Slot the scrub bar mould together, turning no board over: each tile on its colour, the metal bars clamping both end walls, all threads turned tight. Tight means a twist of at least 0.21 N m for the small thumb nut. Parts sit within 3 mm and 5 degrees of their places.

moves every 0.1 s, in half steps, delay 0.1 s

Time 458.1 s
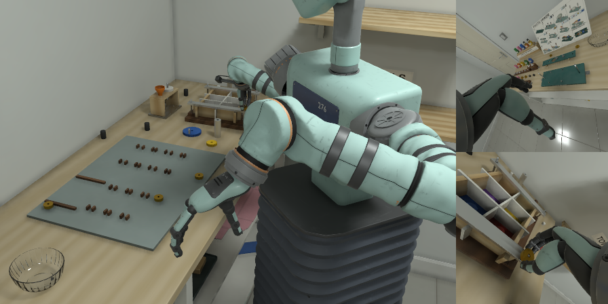C528 R519683684499600495550505586021t511523604i520556605m506556606e566657623 L496615397500600500591500542081t513510603i518411604m503410605e586591385

Ri499495499m499491497
hold
R500496500498496499500t502510497i500496499m500493497
R500496500498484499500t501503499i500499499m501498499
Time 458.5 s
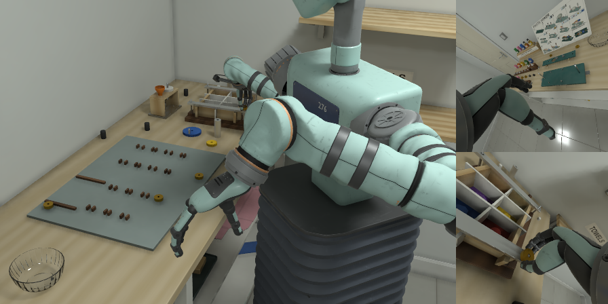C528 R519683684500600495553504584021t511523605i520556605m505556606e565657623 L496615397500600500591500542081t513510603i518411604m503410605e586591385

R498496499499468502500t500499500i500501500m501501500
R500496500500454503500t500499500i500502500m500502500
R500496500500446503500t500498500i500502500m500502500
R503496500499444504500t499498500i500503500m500502500
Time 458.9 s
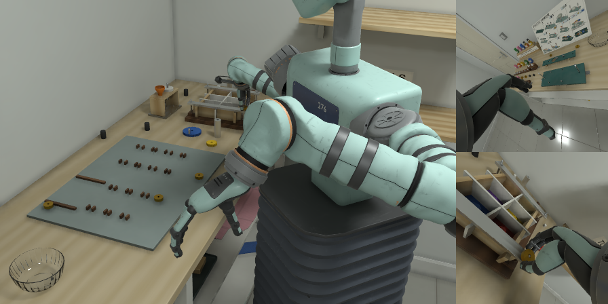C528 R519683684501600495533505594024t511521605i520557605m506558606e572653623 L496615397500600500591500542081t513510603i518411604m503410605e586591385

R503498500499444504500t499497500i500503500m500503500
R503498500499440504500i500501500
R502496501499442504500t501498500
R502496501500464503500i500500501
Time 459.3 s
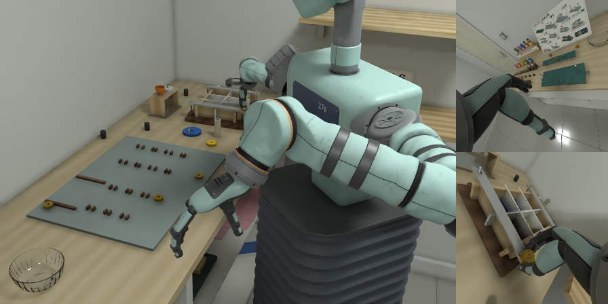C528 R519683684501600495484505599030t511518605i520560605m506561606e584646621 L496615397500600500591500542081t513510603i518411604m503410605e586591385

R501498498500488500500
Rt501500500
R500498500
Rt501504500i500496500m500496500
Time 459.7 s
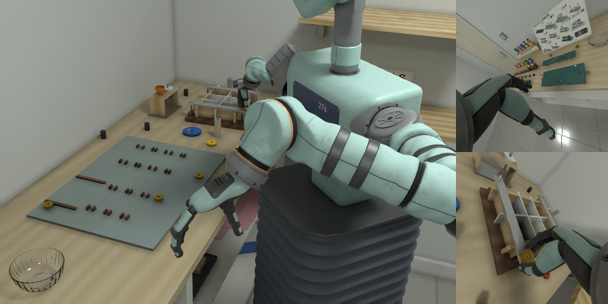C528 R519683684501600495473505596030t512518605i520560606m506561606e585645620 L496615397500600500591500542081t513510603i518411604m503410605e586591385

Rt501506500i500494500m500494500
R501498498500506500500m500494500
R501498498500520500500t500505499i500497499m500497499
R501498498498536499500t501511497i499494498m499495497
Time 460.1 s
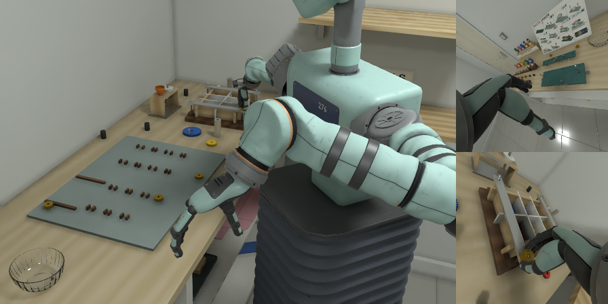C528 R519683684501600495475505597023t513521605i520556606m506557606e585646620 L496615397500600500591500542081t513510603i518411604m503410605e586591385

R501498498500562497500t502517495i498491497m499491496
R501498498501584496500t502515495
R500498500501586493500t502517495i498489497m500490497
R500496500501576493500t501517494m500489496
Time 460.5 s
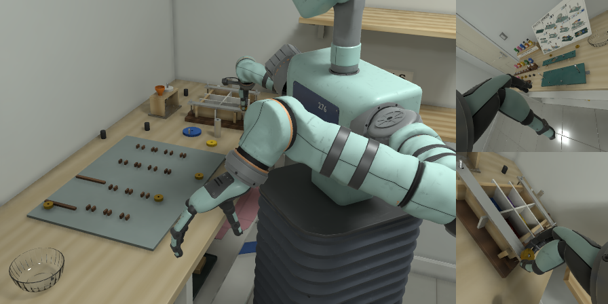C528 R519683684500600494528506596020t513524604i520556605m505557605e572652624 L496615397500600500591500542081t513510603i518411604m503410605e586591385

R501496498501546496500t501518494
Rt501517495i499490497m499491496
Rt501515495i499491497
Rt501514496m500492497
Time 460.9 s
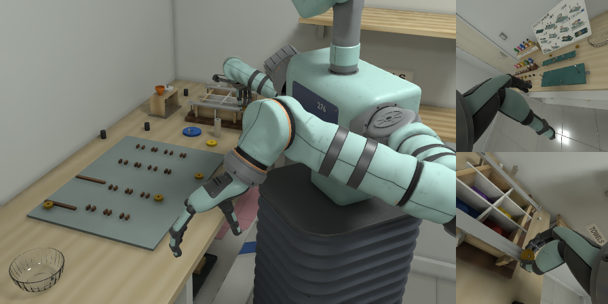C528 R519683684501600495553504584019t512524604i520555605m505556605e566655624 L496615397500600500591500542081t513510603i518411604m503410605e586591385

R503496497500498500500t501510497i499494498m500494498
R503496497500486500500t500504499i500498499m500498499
R503496497500474500500t500499500i500501500m499500500
R504496498500468500500i500501500m500501500
